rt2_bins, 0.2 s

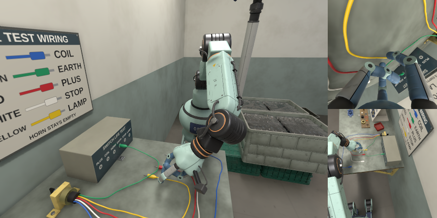R 587 -92 814, 2 -62 -79, 1 -79 62, 28, tips 0 28 102, 17 10 147, -16 10 146. Base. Camera 959 5 1204, -89 -24 -38, -26 97 -2

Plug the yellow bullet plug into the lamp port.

0 128 123 125 128 128 128 203 128 128 128 128 128 128 128 128 128 128 128 128
